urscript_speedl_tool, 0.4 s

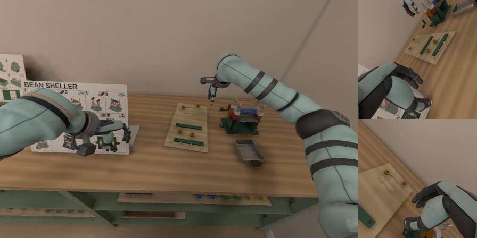R 168 285 506, 0 100 0, 12 0 99, 30, tips 12 18 105, 20 61 105, 5 60 105. L -174 313 250, 0 100 0, -44 0 -90, 30, tips 12 -18 105, 20 -61 105, 5 -61 105. Base. Camera 475, 3 63 78, 100 -4 0

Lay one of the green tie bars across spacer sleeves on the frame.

speedl(in_tool([0.157, -0.018, 0.154, 0.00, 0.00, 0.08]), a=5) # right
rq_move(160) # right
set_thumb([0.000, 0.000, 0.000]) # right
set_index([0.000, 0.000, 0.000]) # right
set_middle([0.000, 0.000, 0.000]) # right
speedl(in_tool([-0.001, 0.001, 0.000, 0.00, 0.00, 0.00]), a=5) # left
rq_move(161) # left
set_thumb([0.000, 0.000, 0.000]) # left
set_index([0.000, 0.000, 0.000]) # left
set_middle([0.000, 0.000, 0.000]) # left
set_base([0.000, 0.000, 0.000])
